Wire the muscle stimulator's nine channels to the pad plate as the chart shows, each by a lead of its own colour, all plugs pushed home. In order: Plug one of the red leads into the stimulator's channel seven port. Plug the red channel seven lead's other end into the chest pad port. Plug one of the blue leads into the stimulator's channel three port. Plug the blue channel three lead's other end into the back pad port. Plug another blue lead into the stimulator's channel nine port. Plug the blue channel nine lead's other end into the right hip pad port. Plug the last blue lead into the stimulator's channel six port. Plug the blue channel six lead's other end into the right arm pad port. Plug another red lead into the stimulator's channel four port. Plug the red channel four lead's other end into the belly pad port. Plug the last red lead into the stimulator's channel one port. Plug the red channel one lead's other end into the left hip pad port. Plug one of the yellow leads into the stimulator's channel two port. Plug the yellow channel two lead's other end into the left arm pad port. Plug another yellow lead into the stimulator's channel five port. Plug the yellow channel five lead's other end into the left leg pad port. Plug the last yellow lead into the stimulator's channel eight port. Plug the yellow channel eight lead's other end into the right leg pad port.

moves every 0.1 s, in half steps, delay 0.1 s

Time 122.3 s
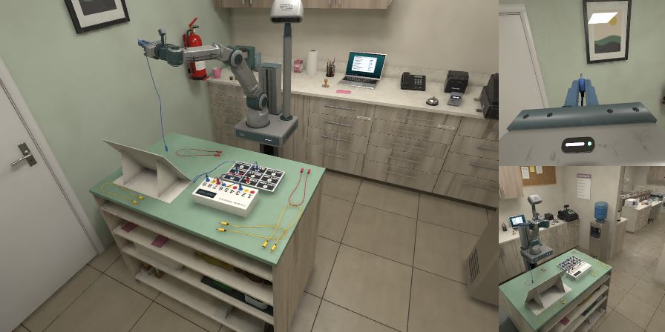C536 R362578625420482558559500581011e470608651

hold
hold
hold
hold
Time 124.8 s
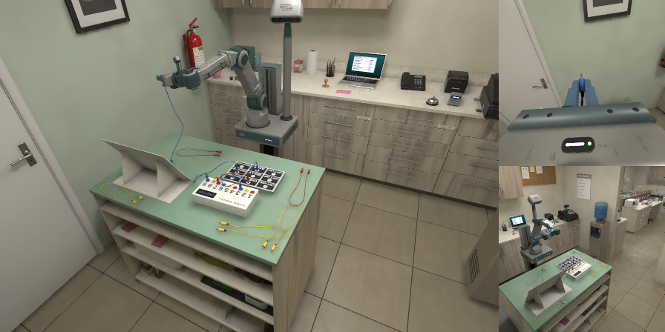C536 R384621604419517556558507581011e478609646

R573588431453492476500
R567582438449496473500
R562576443448500471500
R559574444446504470500
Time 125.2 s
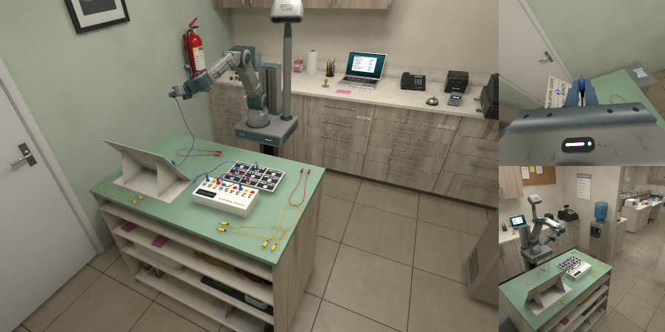C536 R398638591423547543558525577011e480608645

R559572446448508469500
R559570446451512468500
R556568447454516464500
R554566449457520461500
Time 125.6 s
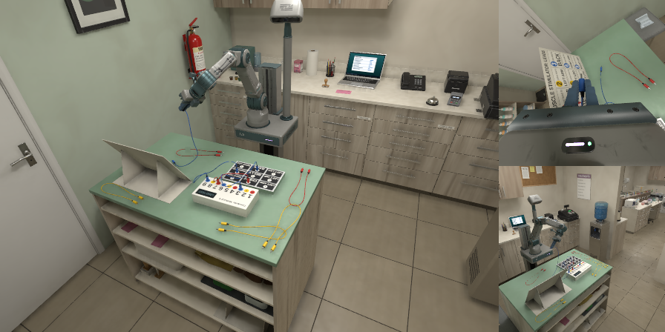C536 R409652579439574527570536561011e479609645

R553564451461524460500
R553562451464528459500
R556564449468530460500
R556564447470534460500
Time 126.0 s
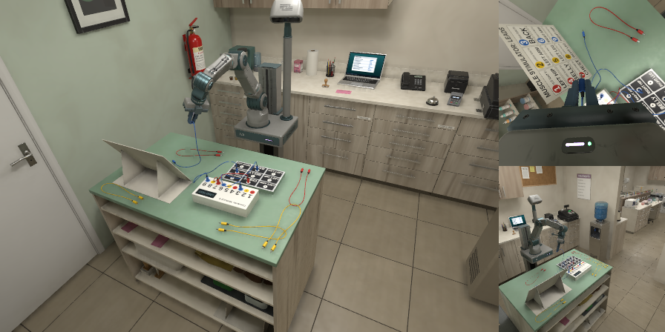C536 R420665569466593514589527538011e475612642

R561568444472536461500
R565570439471538463500
R568574436467540470500
R570576435463540477500
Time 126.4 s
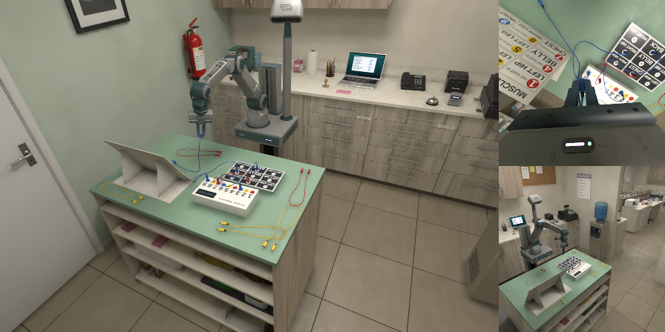C536 R432679557491600499599509509011e472615639

R573576433459540484500
R570578435455538491500
R562584441452536501500
R551590452450534507500
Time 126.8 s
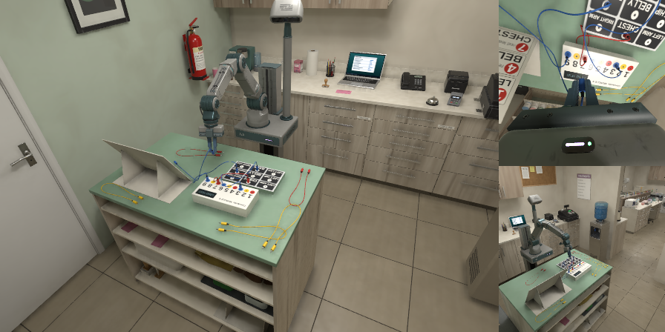C536 R446695544493596472598501480011e476613640

R535600464451532511500
R524606475454530514500
R514596485463524514500
R510574493472516511500
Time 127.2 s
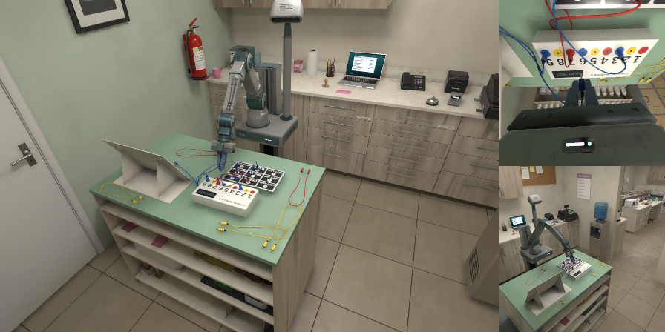C536 R452715538477582448592500460011e487613635

R504560499485508508500
R499554502
R500536500499500502500
hold
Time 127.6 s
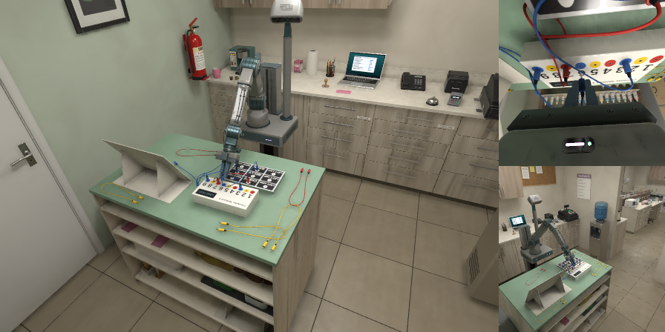C536 R452726537473578443590500457011e494618629

hold
hold
hold
hold
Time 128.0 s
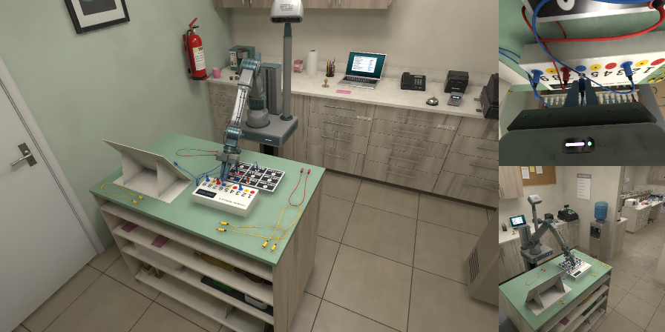C536 R452726537473578443590500457011e494618629

R501500502
R503502503
R504510501
R500516500
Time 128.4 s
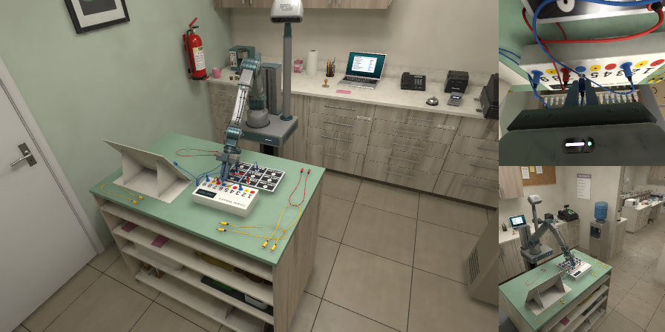C536 R453726538473578443590500457011e494618628

R494514498
R487506496
R483500493
R483500495
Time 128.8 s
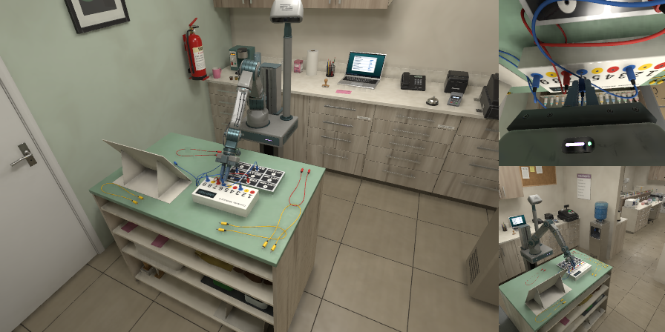C536 R451728537473578443590500457011e492620627

R496500499
R509498505
R515496504
R511496505
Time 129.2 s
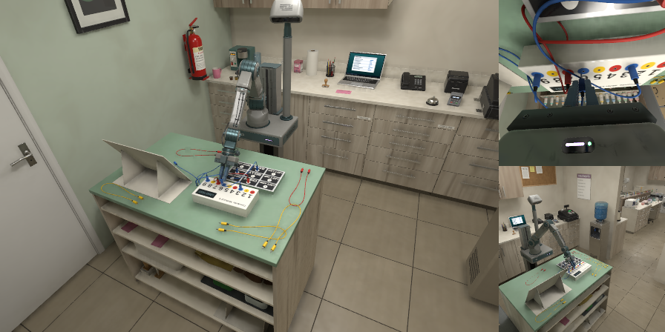C536 R451728537473578443590500457011e493619627

R506498502
hold
hold
hold
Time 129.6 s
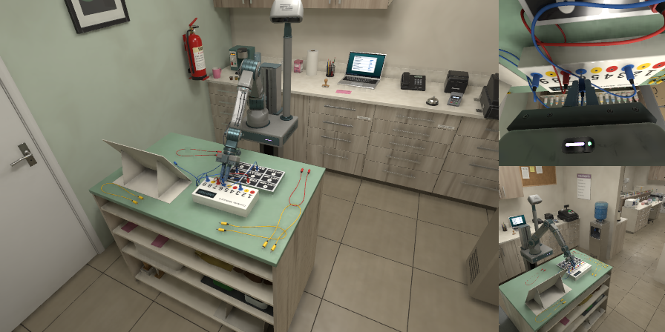C536 R452728537473578443590500457011e494619627

R499498502496500501500
R501498502493500502500
R501502502
R501506502
R500508500
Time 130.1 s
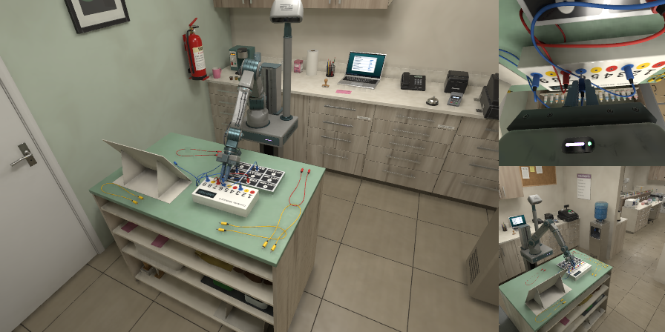C536 R452728538472576441590500457011e495619627

R500510500
R500512500
R500516500
R500522500
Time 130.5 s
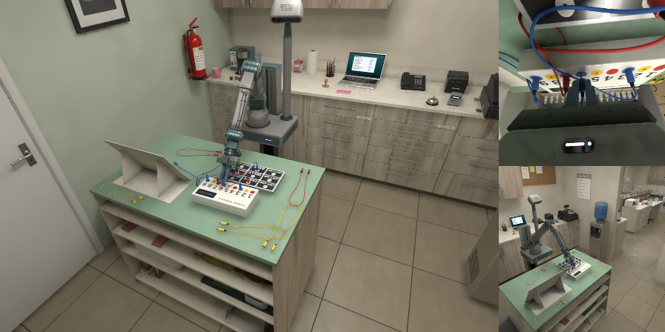C536 R452729538472575441590500457011e495620626

R500526500
R500526500
R500528500
R500520500
